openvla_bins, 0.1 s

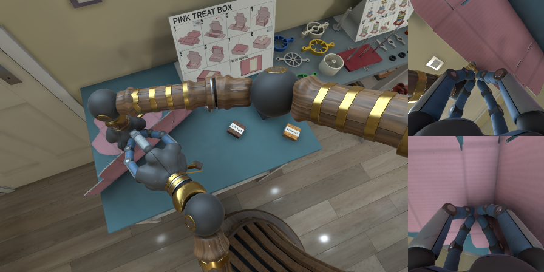R -255 29 786, -2 38 93, 0 93 -38, 17, tips 0 -18 178, 18 -1 178, 0 18 178, -17 1 178. L -182 10 572, -65 -52 56, 21 58 78, 12, tips 0 15 178, 16 0 179, 0 -16 179, -16 0 179. Base. Camera 763, 2 -38 -93

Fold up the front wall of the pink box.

128 128 128 128 128 128 29 128 128 128 128 128 128 128 128 128 128 128 128 134 134 128 128 128 128 38 128 128 128 128 128 128 128 128 128 128 128 128 128 128 128
